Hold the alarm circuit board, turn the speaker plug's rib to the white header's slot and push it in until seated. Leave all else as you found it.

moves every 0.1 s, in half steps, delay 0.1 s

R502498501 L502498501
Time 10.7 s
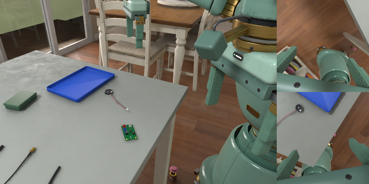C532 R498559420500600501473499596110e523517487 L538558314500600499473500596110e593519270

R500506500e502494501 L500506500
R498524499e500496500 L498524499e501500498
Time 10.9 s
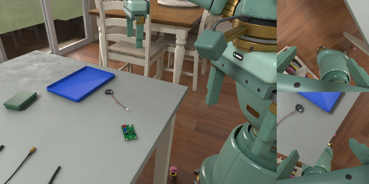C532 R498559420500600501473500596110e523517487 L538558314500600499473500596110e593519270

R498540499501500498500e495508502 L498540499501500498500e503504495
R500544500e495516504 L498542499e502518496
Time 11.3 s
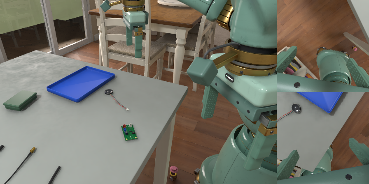C532 R497569420501600501473499596110e522519488 L538567314501600500473500596110e593523269

R504502500e505494503 L506502501e505498498
hold
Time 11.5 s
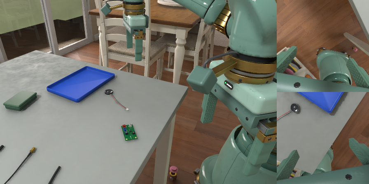C532 R497570420501600501473499596110e522518488 L538568314500600500473500596110e593523269

hold
R502502501
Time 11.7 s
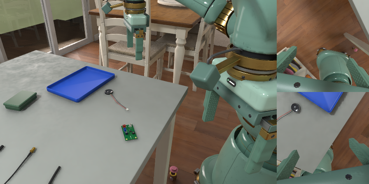C532 R498569420500600501473499596110e523518488 L539567314500600500473500596110e594523269

hold
R502498492500494500460
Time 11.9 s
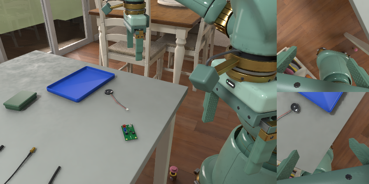C532 R498570420501600501473499596110e522518488 L538568314500600500473500596110e594523269

R501500471499482502460
R499506450500468500460
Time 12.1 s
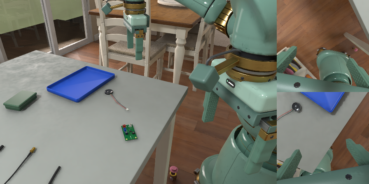C532 R498569418500600501467500595070e521518486 L539568314500600500473500596110e593523269

R501508433500458500480
R501508424500452500500
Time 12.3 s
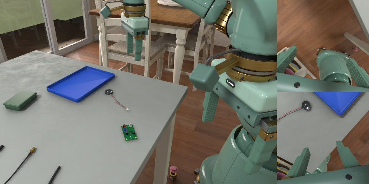C532 R498570413501600501457499590050e520518483 L538568314500600500473500596110e593523269

R502508420499448502500
R502510415499446502500
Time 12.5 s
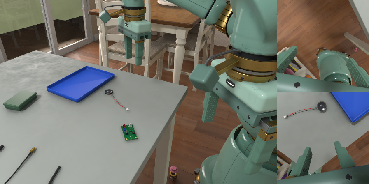C532 R498571402500600501437499578050e516520472 L538568314500600500473500596110e593523269

R501512412499446502500
R501514412499446502500
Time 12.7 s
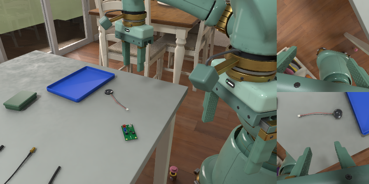C532 R498573393500600501423499564050e513523463 L538568314500600500473500596110e593523269

R501516412497444501500
R500516414498446499500
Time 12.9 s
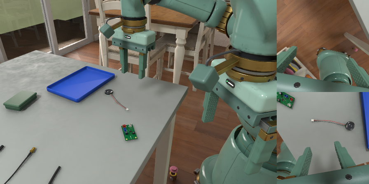C532 R498574383500600501411500546050e512526454 L538568314500600500473500596110e593523269

R500516414500446500500
R501520412499444502500
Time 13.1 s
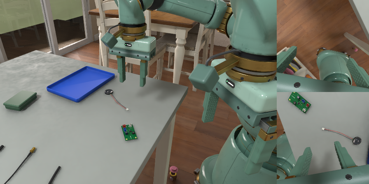C532 R498576374501600501404500527050e512529444 L538568314500600500473500596110e593523269

R502524415498446504500
R500526419499448502500
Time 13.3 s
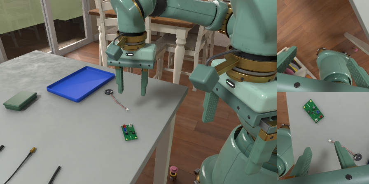C532 R498579365500600501400500507050e513533435 L538568314500600500473500596110e593523269

R500528423499452502500
R499532436497462501500
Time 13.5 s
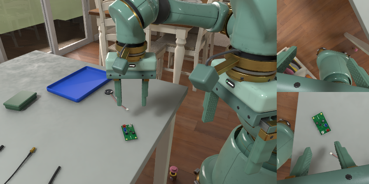C532 R498582356501600501401501489050e516537426 L538568314500600500473500596110e593523269

R501538455497472501500
R500532475499482502500
